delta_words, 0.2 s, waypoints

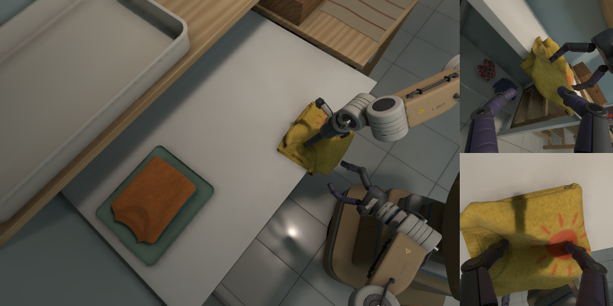R 235 805 363, -12 97 21, 81 -3 59, 93, tips 0 -55 146, 0 55 147. L 280 831 231, -61 31 73, 29 -78 56, 70, tips 0 44 146, 0 -43 147. Base. Camera 826, -6 93 35, 100 6 0

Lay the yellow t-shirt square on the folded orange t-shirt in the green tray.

R right 0 tipright 1t500500499i500500499 L right 1 down 1 away 3 tipaway 11 ccw 8 tipright 10 open 1t500501500i500500500 B499500500
